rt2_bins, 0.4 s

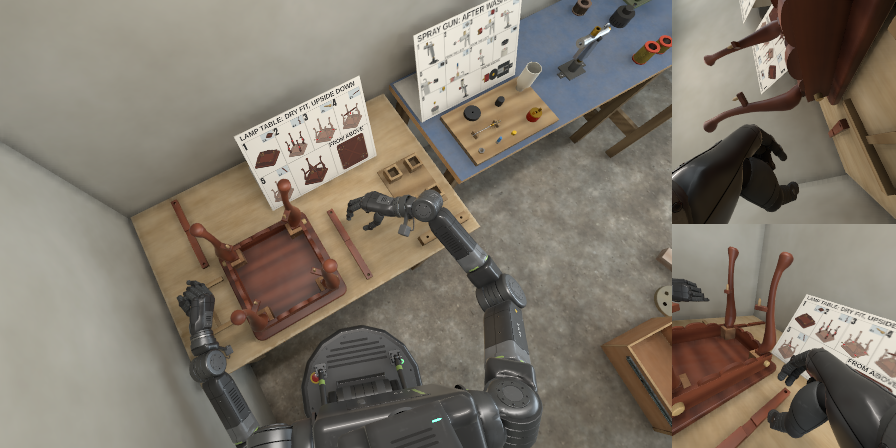R 532 -47 137, -14 47 -87, 68 69 26, 42, tips 15 17 125, 23 75 126, 6 75 125, -10 40 67, -22 39 60. L 412 476 133, 69 69 -24, -73 64 -24, 20, tips 15 -22 124, 15 -72 125, 7 -43 74, -10 -41 66, -21 -39 59. Base. Camera 199 80 1181, 31 -5 -95, -17 -99 0

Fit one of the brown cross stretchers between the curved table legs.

0 128 136 115 108 110 179 150 128 128 128 128 127 128 128 128 128 128 128 127 128 128 128 128 128 128 128 128 128 202 128 128 128 128 128 128 128 128 128 128 128 128 128 128 128 128 128 128
